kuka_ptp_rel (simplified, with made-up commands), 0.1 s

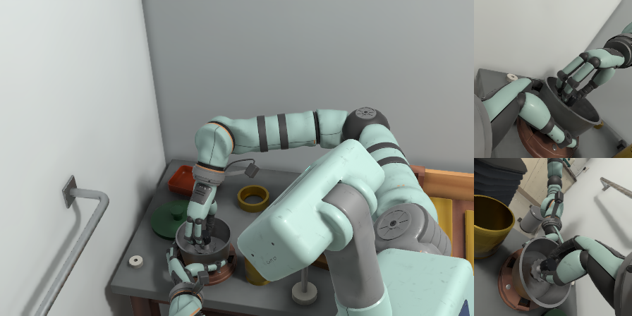R joints 75 78 -59 92 -80 81 91, 533 -262 78, 0 0 -100, 0 100 0, 20, tips 13 24 104, 18 57 105, 3 56 105. L joints 62 7 -57 77 2 -20 135, 531 -246 46, -8 -98 -17, -100 8 0, 81, tips 13 13 101, 18 -98 99, 3 -96 102. Torso joints 145. Base. Camera -81 553 1072, 42 -66 -62, -86 -50 -5

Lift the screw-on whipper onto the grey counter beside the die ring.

R: PTP_REL {A1 3.98, A2 -3.49, A3 -4.01, A4 -5.10, A5 -2.83, A6 10.09, A7 -15.60}
R: GRIP(5.1)
R: SET_thumb({thumb_x 0.0, thumb_y 2.2, thumb_z -0.1})
R: SET_index({index_x 0.2, index_y -1.1, index_z -0.1})
R: SET_middle({middle_x -0.2, middle_y -1.0, middle_z -1.1})
L: GRIP(80.5)
